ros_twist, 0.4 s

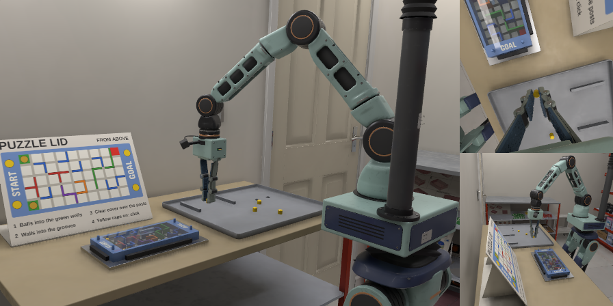R 505 191 96, 0 -1 -100, 100 -1 0, 14. Base. Camera -516 1041 459, 73 -67 -17, -67 -74 3

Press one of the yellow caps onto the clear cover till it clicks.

twist: {linear: {x: -0.001, y: 0.237, z: -0.006}, angular: {x: 0.01, y: -0.01, z: 0.02}}
gripper: {position: 0.008}
cmd_vel: {linear: {x: 0.000, y: 0.000}, angular: {z: 0.000}}
